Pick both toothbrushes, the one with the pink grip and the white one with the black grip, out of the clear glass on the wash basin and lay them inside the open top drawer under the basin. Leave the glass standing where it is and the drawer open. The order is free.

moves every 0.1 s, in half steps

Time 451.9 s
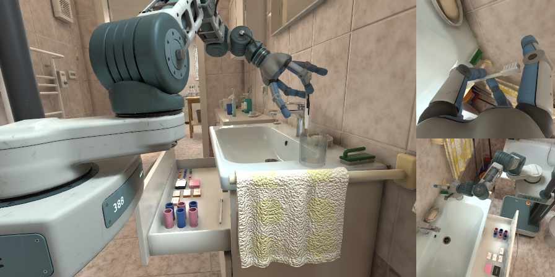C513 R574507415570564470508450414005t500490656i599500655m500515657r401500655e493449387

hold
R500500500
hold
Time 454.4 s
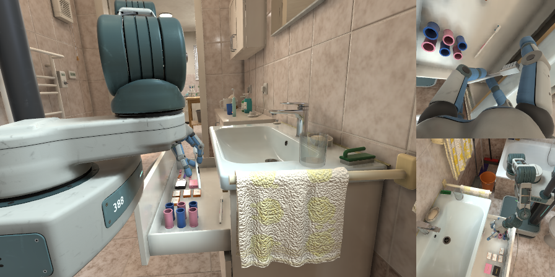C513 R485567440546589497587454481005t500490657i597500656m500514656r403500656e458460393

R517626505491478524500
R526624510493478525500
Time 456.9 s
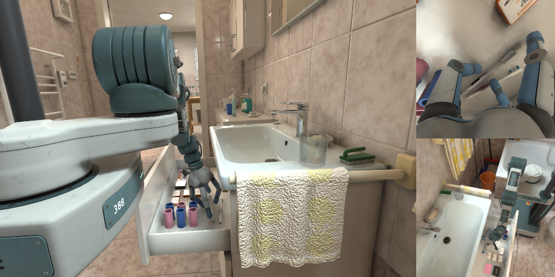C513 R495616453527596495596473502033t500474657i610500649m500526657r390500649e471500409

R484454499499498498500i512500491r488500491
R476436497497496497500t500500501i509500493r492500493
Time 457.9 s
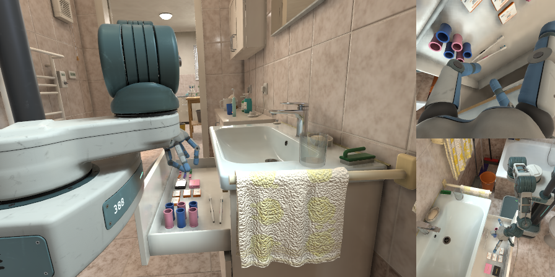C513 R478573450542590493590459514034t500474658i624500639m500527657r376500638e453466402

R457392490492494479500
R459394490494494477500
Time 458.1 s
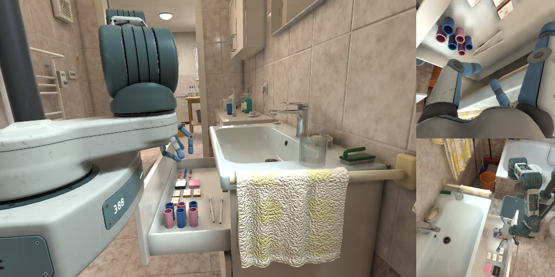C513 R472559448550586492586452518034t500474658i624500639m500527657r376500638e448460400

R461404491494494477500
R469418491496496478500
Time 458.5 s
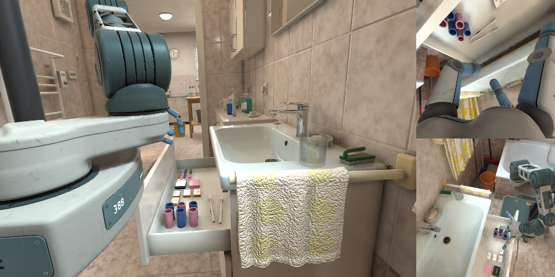C513 R466541447561579492578441522034t500474658i624500639m500527657r376500638e438454399

R494482498
R498494499
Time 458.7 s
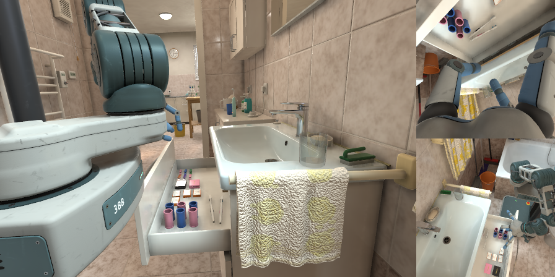C513 R465539446563577492577440523034t500474658i624500639m500527657r376500638e436453399

hold
hold
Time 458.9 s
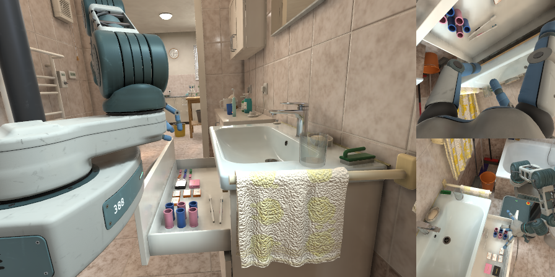C513 R465539446563577492577440523034t500474658i624500639m500527657r376500638e436453399

hold
hold
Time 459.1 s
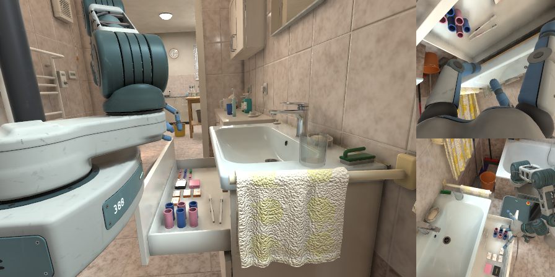C513 R465539446563577492576440523034t500474658i624500639m500527657r376500638e436453400

hold
hold
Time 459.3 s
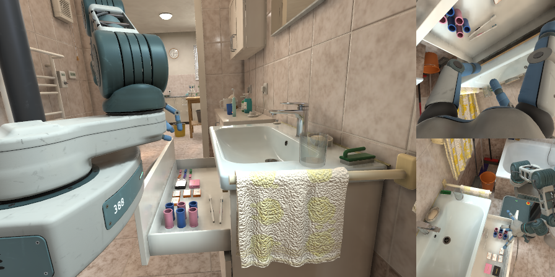C513 R465539446563577492576440523034t500474658i624500639m500527657r376500638e436453400

hold
hold
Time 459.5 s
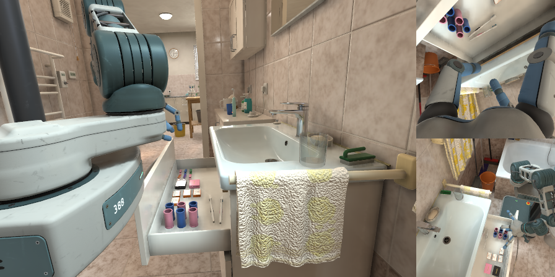C513 R465539446563577492576440523034t500474658i624500639m500527657r376500638e436453400

done
